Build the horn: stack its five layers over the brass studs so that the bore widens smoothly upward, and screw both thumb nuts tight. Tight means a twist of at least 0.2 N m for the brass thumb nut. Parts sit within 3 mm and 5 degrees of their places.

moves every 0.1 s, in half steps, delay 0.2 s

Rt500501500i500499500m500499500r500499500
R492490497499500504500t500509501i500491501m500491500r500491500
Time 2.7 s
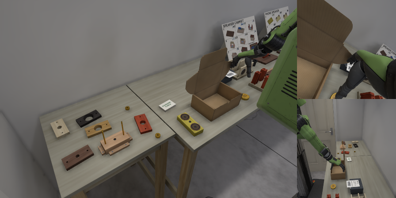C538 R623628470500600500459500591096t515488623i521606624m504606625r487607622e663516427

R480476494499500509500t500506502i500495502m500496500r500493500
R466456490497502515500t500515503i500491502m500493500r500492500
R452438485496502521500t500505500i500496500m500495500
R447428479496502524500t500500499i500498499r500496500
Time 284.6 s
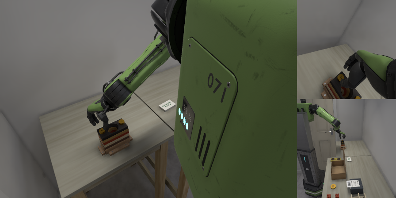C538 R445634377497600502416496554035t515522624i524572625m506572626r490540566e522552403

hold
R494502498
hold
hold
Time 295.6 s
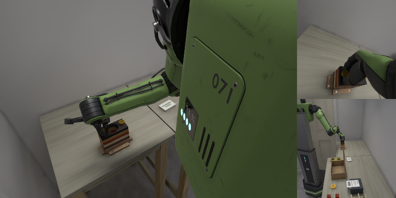C538 R448642378500600498488502599017t509531624i524563625m506564626r490543556e521584379

Rt501496500i500504500m500504500
Rt504491500i500508500m500508500r500498504
Rt504493500i500506500m500505500r500499505
Rt504496500i499504500r500499505
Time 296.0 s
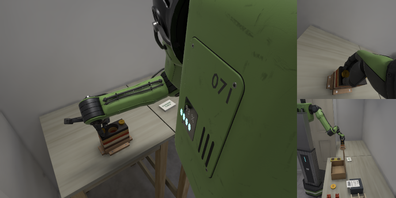C538 R448642378500600498489502599026t510527624i524567625m506569626r490543556e521584379

Rr500499506
R500498500
R500488500503500499500t501500500
R500476500r500500501
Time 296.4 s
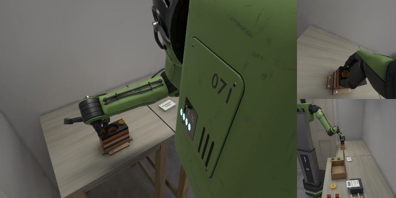C538 R448642378500600498489502599036t514521624i524572625m506573625r490540564e520584379

R500464500504500501500r500500501
R501460498506502502500
R501474498
R500490500501500498500
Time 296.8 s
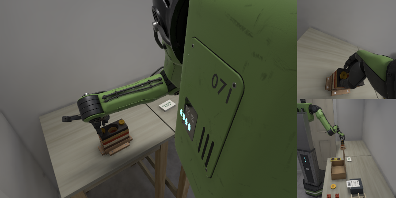C538 R448636378500600501489499599036t515521624i523572625m506573625r490540566e519582381

hold
R500500500500500500500
hold
B500500499
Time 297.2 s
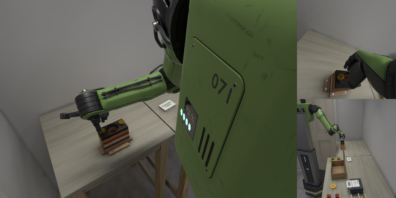C538 R448634378500600502490498599036t515521624i523572625m506573625r490540566e519582381

B496500489
B490500472
B485501458
R508498503 B484501456
B488500468
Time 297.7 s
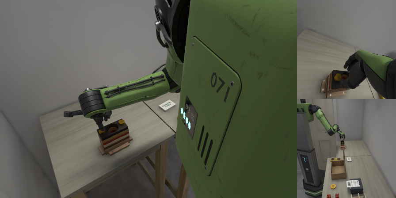C538 R455634383500600503495497600036t515521624i523572625m506573625r490540566e529582383

B495500486
hold
R488502497
hold
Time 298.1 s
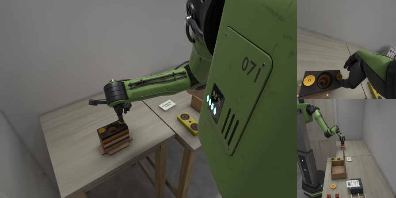C538 R469633391500600502503498600036t515521624i523572625m506573625r490540566e539582384

hold
hold
hold
hold
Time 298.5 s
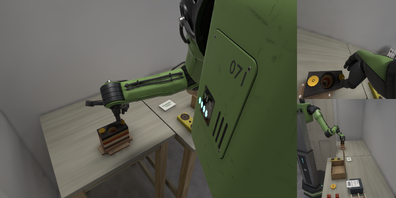C538 R467634390500600502503498600036t515521624i523572625m506573625r490540566e538582384

hold
hold
R503500499500478500500
R502504497500456500500
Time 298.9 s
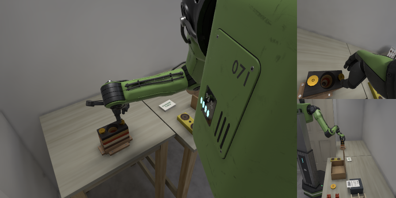C538 R467634390500600502503498600036t515521624i523572625m506573625r490540566e538582384

R501508496500436500500
R501510496502422501500
R502514497501418503500
R503516499497420501500
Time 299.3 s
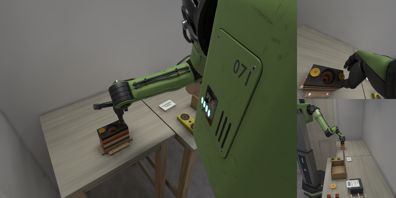C538 R467635390500600503465497594036t515521624i523572625m506573625r490540566e546572393

R502518501496430499500
R500520500497444498500
R497518501498466499500
R497514501500484500500t500502500i500498500m500498500
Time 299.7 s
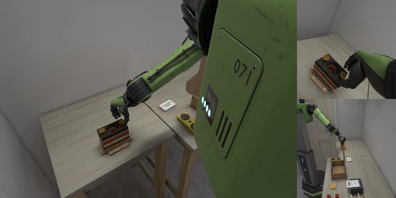C538 R468638390498600501421498561036t515521624i523572625m506573625r490540566e547554404

R500512500500494500500t500505499m500497499r500500499
R500508500t500502500m500498500r501500500
Rt500506499i500498500m500497499r500500499
Rt500498500i500501500m500501500r500500501
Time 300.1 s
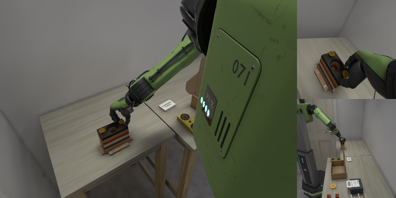C538 R467642390499600500414499551031t515524624i523571625m506570625r490540566e548555403

R500500500t500498500i500500501m500501500
Rt500497501
Ri500501500
R500500500t500504500i500498499m500497500r500500499
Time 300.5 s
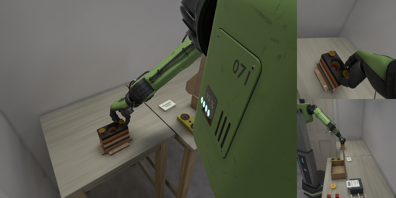C538 R467642390499600500414499551031t515524624i523571626m506570625r490540566e548555403

R500502500t500504500i500494499
Rt500505500i500490500m500490500
Rt500504500i500496500m500496500
Rt500504500i500501500m500495500
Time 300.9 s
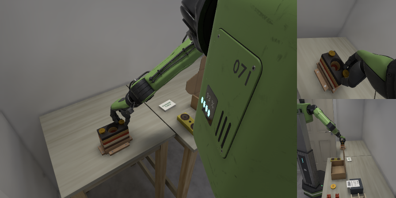C538 R468642390499600500414499551024t515527624i524565625m506566625r490540566e548556403

Rt500504500m500501500
Rt500505500
Rt500501500i500499500m500498499
Rt501511497i499494499m500492498r500500499
Rt502522492i499488497m499487495r500500497
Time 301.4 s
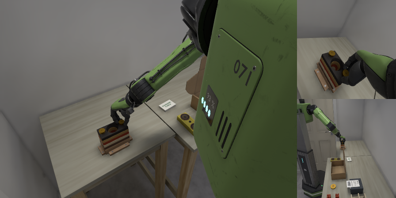C538 R468642390499600500414499551021t515530625i524566625m506566626r490540566e548555403

Rt503528488i498486495m499484493
R498500499500502500500r500500497
R498500499500510500500t503528489i498486496m499485494r500500497
R498500499500518500500i498486496
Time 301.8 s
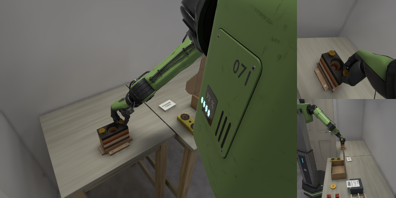C538 R468642390499600500414499551016t515532624i524564625m506563625r490540562e548556403

R498500499500528500500t505528489r500500497
R498500499500536500500t506527489i498488496
R497500501501532498500t507525490i498489496m500486494r500501497
R497500501500522500500t507522492
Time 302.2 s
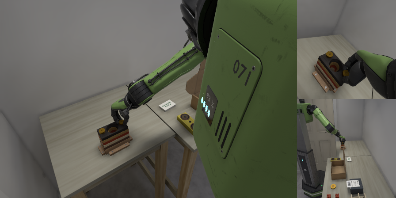C538 R467642390499600500426499568013t512534623i524562625m505562625r490540559e549563399

R498500499500512500500t508522492i498490497m500488495
Rt508521492i498491497r500501499
R498500499500502500500t508521493m500488495
Rt504518494m500490496r500501499
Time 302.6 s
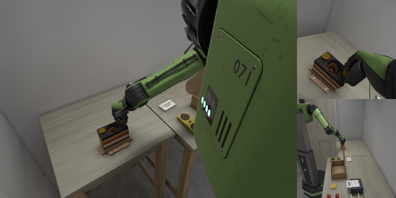C538 R467642390500600501434499575012t512534623i523561625m506561625r490541557e549567396

R498500499500502500500t504516495i499493498m500492497r500501499
R495500497500510500500t504514495
R493498496498520499500t504512496m500497499
R493500496498526499500t504511497i499492498m501497499
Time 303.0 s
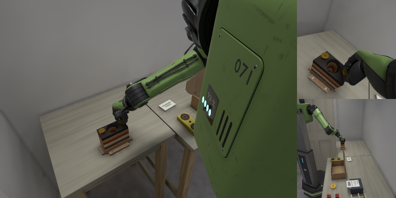C538 R468642390500600501437499578006t512537623i524562625m505556623r490543556e549568395

R493500496498526499500t504509498i499493498
R495500497497516501500t504508498m501498499
Rt504506498i498494498m500497499
R494500498500500500500t504504499i498495499m500498499
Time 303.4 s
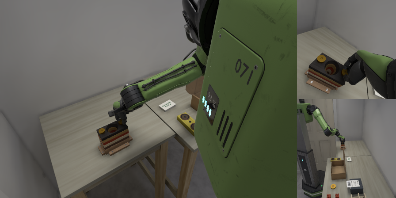C538 R468642390500600500451500587007t512538623i525563625m506557624r490543556e548573391

Rt504503500m500499500r500500501
Rm500499500
Rt503503499i499497499r500500502
Rt503503499r500499502
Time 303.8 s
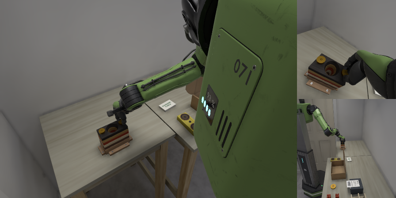C538 R468642390500600500452500587009t512535624i524562625m506558625r490543556e548573391

Rt502502500i500498500m500499500
Rt500501500i500499500m500499500r500500499
Rt500498500i500502500m500502500
Rt500496500i500504500m500504500r500500499
R498502496t501492500i500508500m500509500r500499503
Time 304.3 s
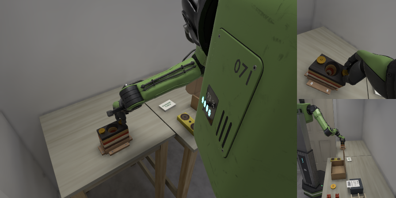C538 R467642390500600500451500587012t512534624i524563626m505559625r490542557e548573391

Rt502491500i500507500m501510500r500499505
Rt502494501i500503500m501509500r500498506
Rt502497500m501503500r500499505
Rm501500500r500499504
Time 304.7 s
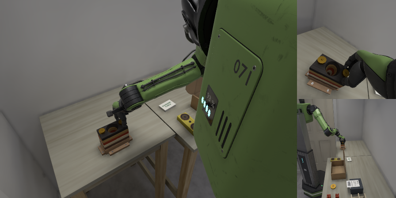C538 R467642390500600500451500587030t514524624i524570626m506570625r490541562e548573391

Rm500499500
Rm500499500
Rr500500501
hold
R500500500
R499500502
Rt500504500i500494500m500495500
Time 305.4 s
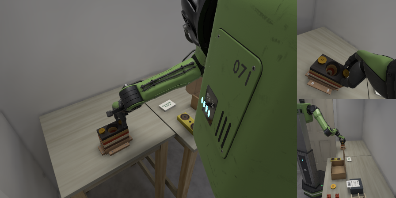C538 R467642390500600500451500587031t515524624i524570626m506570625r490540566e548573391

hold
R498500499t500504500i500493500m500495500
Rt500504501m500496500
Rm500499500
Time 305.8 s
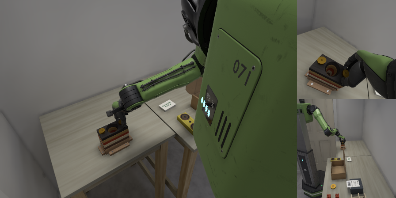C538 R467642390500600500451500587022t515527624i524564626m506566626r490540566e548573391

Rt500501499i499497499m500498499
Rt501510497i499494498m500493498r500500498
Rt501515496i499490498m500490497r500500497
R501500498500502500500t501514496i499490497m499491497r500500497
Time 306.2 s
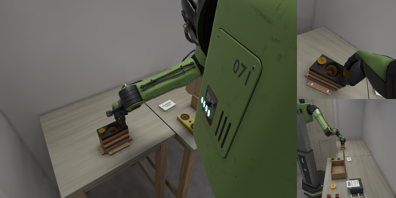C538 R467642390500600500451500587018t515529624i524562625m506565625r490540566e547573391

R501500498500510500500i499492498r500500497
R500500500498520499500t500507498i499495498m500495498r500500497
R500500500498532499500t500507499i499496499r500500497
R500500500498536499500t501504499i499498499m500497499r500500497
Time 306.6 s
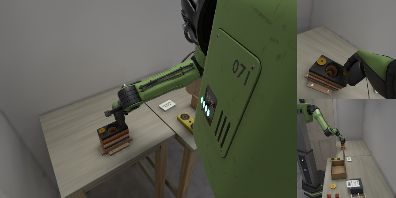C538 R467642390500600499458501591011t515533623i524558625m506562625r490540561e546575389

R502500501498530499500t502503499i499499500r500501497
R502500501500520500500i499498500r500501499
R500500500500510500500t500501500m500497500r500502500
R500500500i500499500m500498500r500501502
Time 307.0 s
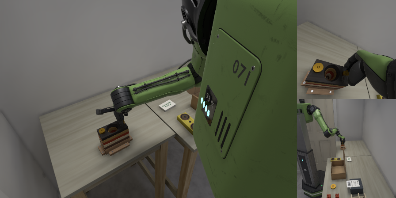C538 R467642390500600498479502598012t516533624i524558625m506562625r490541558e543580385

Rt500501500m500499500r500500502
Rr500499503
Rr500499503
hold
Rt500501500r500500502
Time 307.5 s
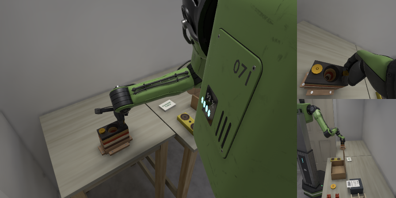C538 R467642390500600498480502598013t515531624i524558626m506561625r490541561e543580385

Rm501499500
hold
Rr500500501
R500500500500508500500
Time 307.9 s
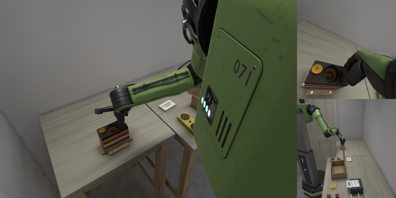C538 R467642390500600498480502598014t515531624i524558626m506561625r490541564e543580385

R500502500500520500500
R500502500500526500500
R500500500500528500500
R500500500500520500500t501501500r500500501
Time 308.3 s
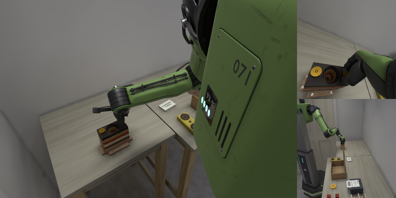C538 R467642390500600498492502600014t514531624i524558626m506562626r490541564e541583383

hold
hold
hold
hold
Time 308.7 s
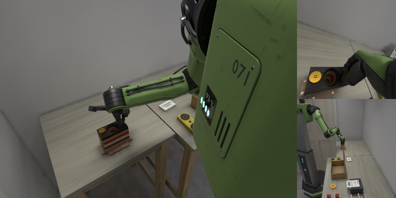C538 R467642390500600498501502600014t515531625i524558626m506562626r490541565e539584382

R500502500501502498500
R500502500501504498500i500501500
R500502500500504500500i500499500
R502502501500504500500
R502502501500504500500i499500500m500500499
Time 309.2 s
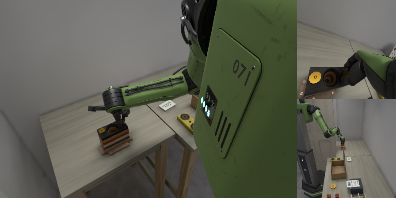C538 R467642390500600498503502600015t516530625i524559626m506562626r490541565e538585381

hold
R500502500500502500500i499503500
R501502498m500499500
Ri500497499m500497500
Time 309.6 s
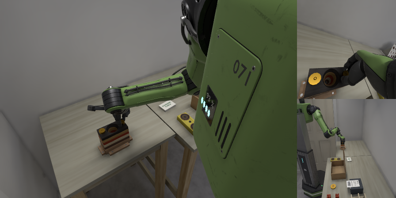C538 R467642390500600498506502600016t516530625i524560626m506562625r490541565e538585381

Ri500500499m500499500
Ri500496499m500498500
Ri500496500
R500500500500502500500t499502499i499500500m500499500
